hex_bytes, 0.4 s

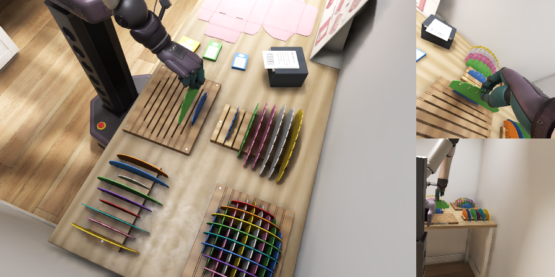R -29 601 471, 10 99 -8, 92 -13 -37, 0, tips 15 42 124, 23 54 125, 6 54 125, -10 42 56, -22 41 51. Base. Camera 754, 2 90 44, 100 -3 0

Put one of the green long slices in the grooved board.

8077DB9297FC7FC7F3FFF800800800800800800800800800800800800800800800800800800
